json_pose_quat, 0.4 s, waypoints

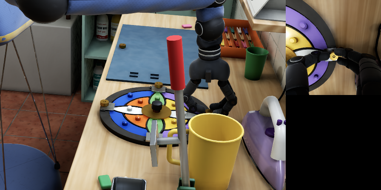R 879 -375 864, 12 2 -99, 99 1 12, 15, tips 0 -21 158, 15 11 156, -15 21 160. Base. Camera 869 -1579 1522, -14 88 -46, 98 19 7
{"arm": {"position": [0.879, -0.375, 0.864], "rotation": [0.036, 0.703, 0.709, 0.050], "gripper": 0.015, "thumb": [0.000, -0.021, 0.158], "index": [0.015, 0.011, 0.156], "middle": [-0.015, 0.021, 0.160]}, "base": [0.000, 0.000, 0.000]}

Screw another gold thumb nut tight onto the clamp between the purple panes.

{"arm": {"position": [0.879, -0.377, 0.863], "rotation": [0.035, 0.706, 0.706, 0.049], "gripper": 0.027, "thumb": [0.000, -0.024, 0.159], "index": [0.015, 0.027, 0.161], "middle": [-0.015, 0.023, 0.160]}}
